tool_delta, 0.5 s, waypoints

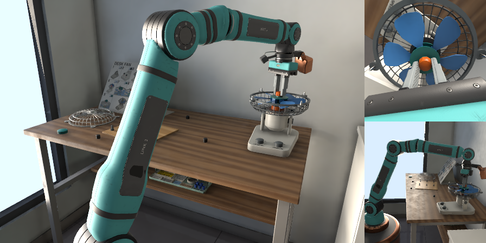R 396 237 1090, 0 100 0, -41 0 91, 28. Base. Camera 441, 0 32 95, 100 0 0

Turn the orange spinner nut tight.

R501500501500500646473 B500500500
